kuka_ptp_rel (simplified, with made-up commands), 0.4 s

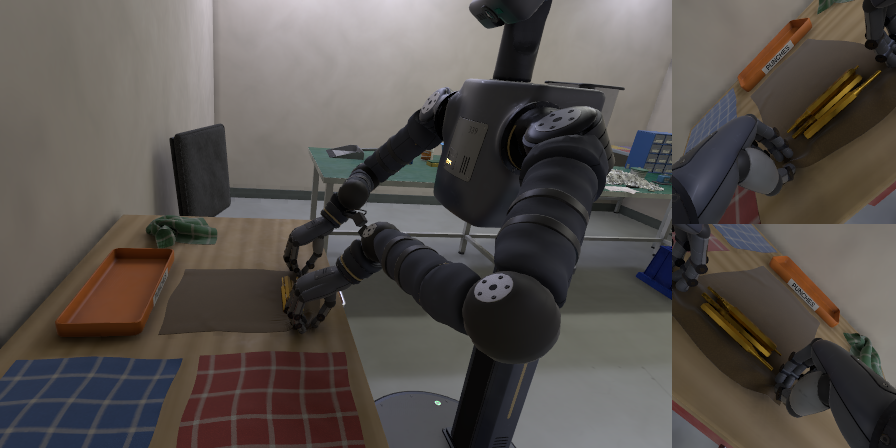R joints 29 40 -66 127 6 -80 64, 422 -99 816, 6 1 -100, 98 16 7, 0, tips 16 43 121, 21 56 124, 4 58 124, -12 57 122, -28 59 109. L joints 54 46 -93 127 12 -74 82, 427 109 815, 6 -1 -100, -98 18 -6, 9, tips 15 -36 123, 21 -59 125, 4 -62 124, -13 -58 122, -28 -60 109. Torso joints 698. Base. Camera 529 771 1279, -19 -91 -36, -98 16 9

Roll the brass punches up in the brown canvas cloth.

R: GRIP(7.8)
R: SET_thumb({thumb_x -1.1, thumb_y -5.2, thumb_z 1.9})
R: SET_index({index_x 0.1, index_y 2.6, index_z 1.7})
R: SET_ring({ring_x 0.0, ring_y -3.0, ring_z 0.0})
R: SET_little({little_x 0.9, little_y -2.9, little_z 0.0})
L: GRIP(17.5)
L: SET_thumb({thumb_x 0.3, thumb_y 6.3, thumb_z 2.5})
L: SET_index({index_x -0.2, index_y -4.9, index_z 0.7})
L: SET_middle({middle_x 0.0, middle_y -0.8, middle_z 1.0})
L: SET_ring({ring_x 0.0, ring_y -5.9, ring_z 0.0})
L: SET_little({little_x -0.1, little_y -6.0, little_z 0.0})
